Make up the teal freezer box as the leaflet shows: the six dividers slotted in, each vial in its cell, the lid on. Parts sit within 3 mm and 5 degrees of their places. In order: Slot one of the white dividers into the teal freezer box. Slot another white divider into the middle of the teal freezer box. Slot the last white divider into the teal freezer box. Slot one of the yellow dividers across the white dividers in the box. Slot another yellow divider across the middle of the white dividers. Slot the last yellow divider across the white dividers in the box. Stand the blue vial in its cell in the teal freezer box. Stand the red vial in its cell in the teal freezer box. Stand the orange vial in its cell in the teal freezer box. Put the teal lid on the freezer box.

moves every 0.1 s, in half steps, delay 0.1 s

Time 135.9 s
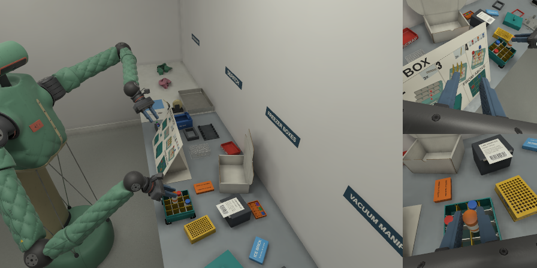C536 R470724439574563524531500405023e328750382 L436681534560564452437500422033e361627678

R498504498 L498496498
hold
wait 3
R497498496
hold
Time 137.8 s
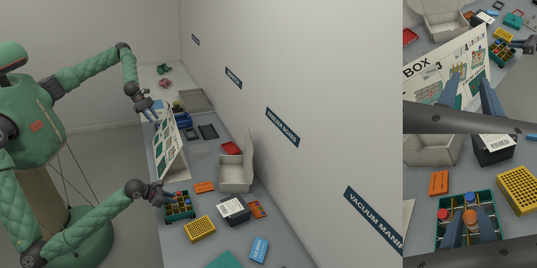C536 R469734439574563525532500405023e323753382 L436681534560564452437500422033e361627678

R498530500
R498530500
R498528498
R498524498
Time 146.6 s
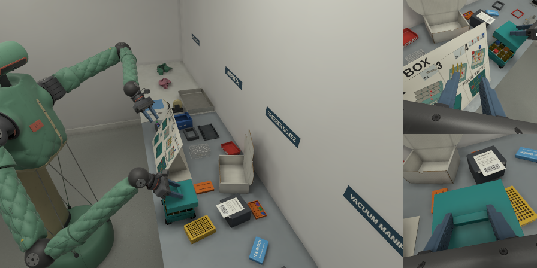C536 R475719439575563520527500404055e334743378 L436681534560564452437500422033e361627678

R486562518
R493544505
R496522501
R498506498
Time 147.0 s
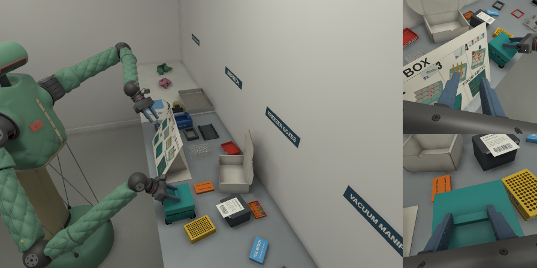C536 R472732444575563521527500404055e328749380 L436681534560564452437500422033e361627678

hold
hold
hold
R500500498
R500504498
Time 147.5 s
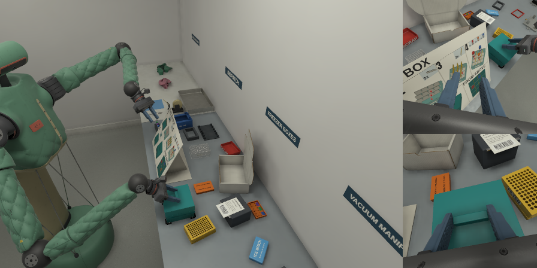C536 R472733444575563521527500404055e327749380 L436681534560564452437500422033e361627678

R500508498502498500500
R500508498
R498508498500500500500
R498508498
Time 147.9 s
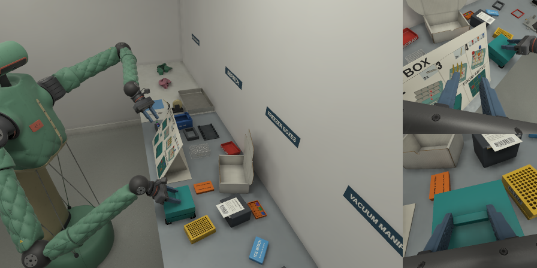C536 R472735444575563522528501404055e327749380 L436681534560564452437500422033e361627678

R498508498
R498510498
R496510501
R496506501
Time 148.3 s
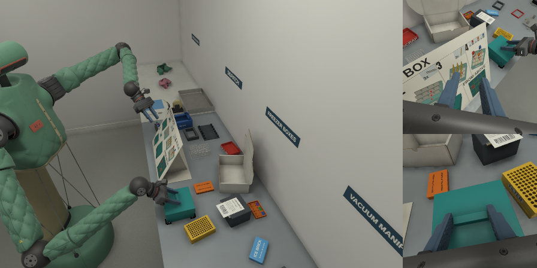C536 R472738444575563521527500404055e326750381 L436681534560564452437500422033e361627678

hold
R498496498
hold
hold
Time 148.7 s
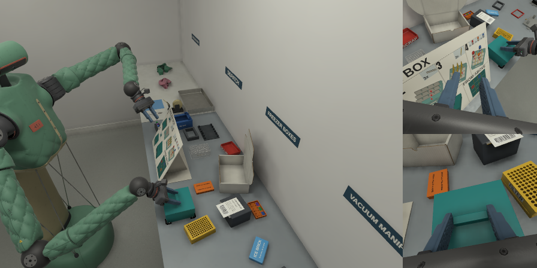C536 R472738444575563521527500404055e326750381 L436681534560564452437500422033e361627678

hold
hold
hold
R498498500500500500513
hold
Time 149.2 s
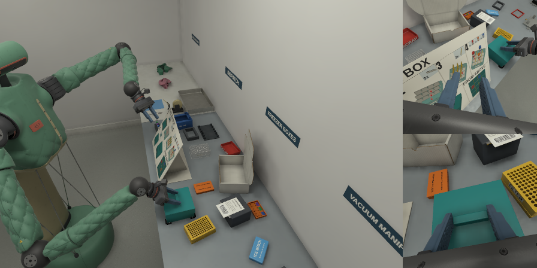C536 R472738444575563521527500404055e326750381 L436681534560564452437500422033e361627678

hold
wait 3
R498480498500500500508
R495462497
R479442493
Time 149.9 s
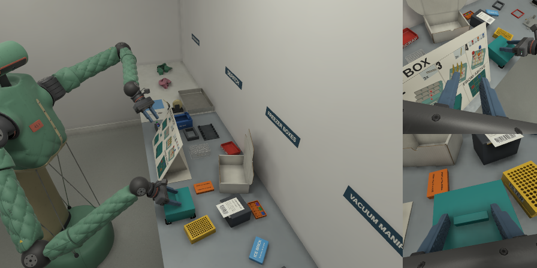C536 R472737444574563521527500404068e326750381 L436681534560564452437500422033e361627678

R460432488
R439424482
R428422478
R428430478
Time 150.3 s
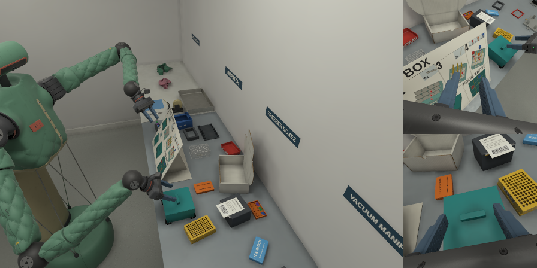C536 R465724442575563521527500404076e325746376 L436681534560564452437500422033e361627678

R437440481
R454456486
R468470490
R483486496
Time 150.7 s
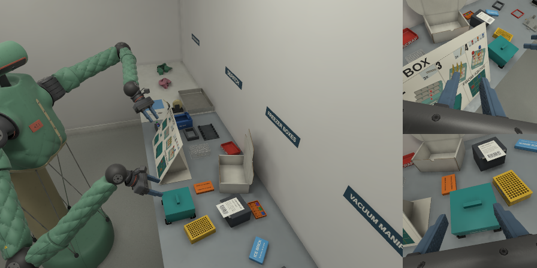C536 R453712438575563521527500404076e321742368 L436680534560564452437500422033e361627678

R494494499
hold
hold
hold
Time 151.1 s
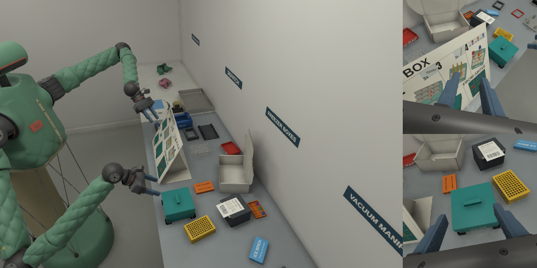C536 R451710438574563521527500404076e320742367 L436681534560564452437500422033e361627678

hold
hold
hold
hold
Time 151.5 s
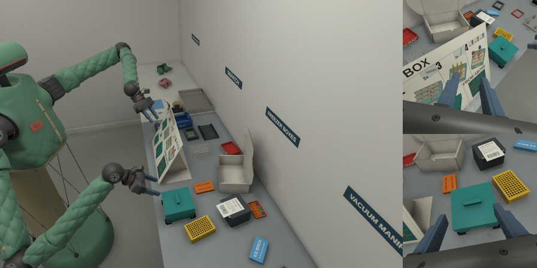C536 R451710438574563521527500404076e320742367 L436681534560564452437500422033e361627678

hold
hold
hold
hold
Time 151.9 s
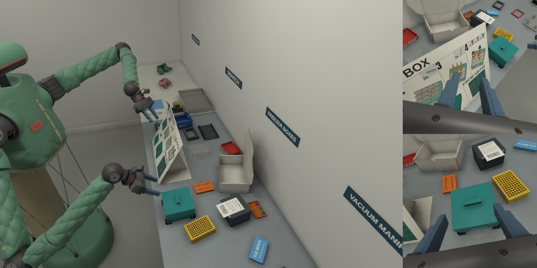C536 R451710438574563521527500404076e320742367 L436681534560564452437500422033e361627678

done
